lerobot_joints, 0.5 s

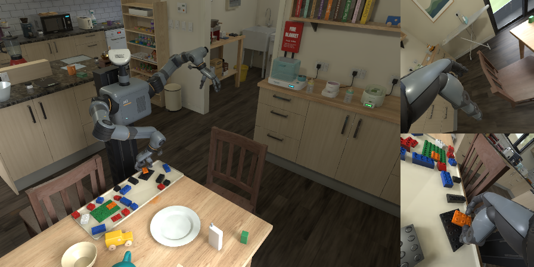R joints 82 51 -102 128 97 -93 -143, 348 -153 46, 0 0 -100, -58 -81 0, 14, tips 17 24 108, 26 66 110, 6 45 63, -14 42 57. L joints 97 125 -70 115 -80 78 -151, 432 378 432, 1 0 -100, -97 -26 -1, 96, tips 17 13 122, 29 -106 123, 6 -107 125, -18 -107 121. Torso joints 608. Base. Camera 1450 -943 1106, -54 66 -52, 77 64 0
{"right_j1.pos": 82.2, "right_j2.pos": 50.5, "right_j3.pos": -102.0, "right_j4.pos": 127.6, "right_j5.pos": 96.7, "right_j6.pos": -93.0, "right_j7.pos": -142.8, "right_grip.pos": 15, "right_thumb_x.pos": 17.3, "right_thumb_y.pos": 24.4, "right_thumb_z.pos": 108.2, "right_index_x.pos": 25.6, "right_index_y.pos": 65.7, "right_index_z.pos": 109.9, "right_middle_x.pos": 5.6, "right_middle_y.pos": 45.0, "right_middle_z.pos": 63.3, "right_ring_x.pos": -13.5, "right_ring_y.pos": 42.3, "right_ring_z.pos": 56.6, "left_j1.pos": 96.9, "left_j2.pos": 125.5, "left_j3.pos": -70.3, "left_j4.pos": 115.3, "left_j5.pos": -80.5, "left_j6.pos": 78.0, "left_j7.pos": -150.8, "left_grip.pos": 100, "left_thumb_x.pos": 16.9, "left_thumb_y.pos": 12.6, "left_thumb_z.pos": 122.0, "left_index_x.pos": 29.1, "left_index_y.pos": -106.0, "left_index_z.pos": 123.5, "left_middle_x.pos": 5.6, "left_middle_y.pos": -106.9, "left_middle_z.pos": 124.6, "left_ring_x.pos": -18.0, "left_ring_y.pos": -107.0, "left_ring_z.pos": 121.0, "t1.pos": 608.0, "forward.pos": 0.0, "left.pos": 0.0, "turn_left.pos": 0.0}

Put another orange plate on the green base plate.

{"right_j1.pos": 80.8, "right_j2.pos": 71.9, "right_j3.pos": -104.8, "right_j4.pos": 123.8, "right_j5.pos": 101.1, "right_j6.pos": -88.7, "right_j7.pos": -147.8, "right_grip.pos": 0, "right_thumb_x.pos": 17.7, "right_thumb_y.pos": 29.2, "right_thumb_z.pos": 106.3, "right_index_x.pos": 25.6, "right_index_y.pos": 57.6, "right_index_z.pos": 106.6, "right_middle_x.pos": 5.6, "right_middle_y.pos": 44.6, "right_middle_z.pos": 63.6, "right_ring_x.pos": -13.4, "right_ring_y.pos": 42.3, "right_ring_z.pos": 56.5, "left_j1.pos": 97.0, "left_j2.pos": 125.2, "left_j3.pos": -70.0, "left_j4.pos": 115.0, "left_j5.pos": -80.4, "left_j6.pos": 78.4, "left_j7.pos": -150.9, "left_grip.pos": 100, "left_thumb_x.pos": 16.8, "left_thumb_y.pos": 12.6, "left_thumb_z.pos": 122.0, "left_index_x.pos": 29.1, "left_index_y.pos": -106.0, "left_index_z.pos": 123.5, "left_middle_x.pos": 5.6, "left_middle_y.pos": -106.9, "left_middle_z.pos": 124.6, "left_ring_x.pos": -18.0, "left_ring_y.pos": -107.0, "left_ring_z.pos": 121.0, "t1.pos": 605.5, "forward.pos": 0.0, "left.pos": 0.0, "turn_left.pos": 0.0}
